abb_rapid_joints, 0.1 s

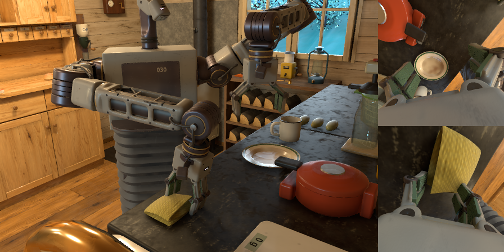R joints 97 -1 -102 60 106 -97 104, 582 70 925, -18 -17 -97, -68 -69 25, 69. L joints -17 126 33 116 126 -85 40, 458 296 1106, 0 0 -100, 0 -100 0, 112. Torso joints 278. Camera 1309 7 1383, -94 10 -34, 12 99 -3
T_ROB_R: MoveAbsJ [97.2,-1.0,-101.5,60.0,105.8,-97.4,104.0], vmax, fine, tool0;
T_ROB_R: g_MoveTo 69.1;
T_ROB_L: MoveAbsJ [-16.6,126.1,32.6,116.1,125.9,-84.8,40.0], vmax, fine, tool0;
T_ROB_L: g_MoveTo 112.0;
Set_torso [277.6];

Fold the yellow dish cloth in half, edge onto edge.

T_ROB_R: MoveAbsJ [97.0,-2.1,-101.6,57.9,105.9,-98.3,103.2], vmax, fine, tool0;
T_ROB_R: g_MoveTo 66.5;
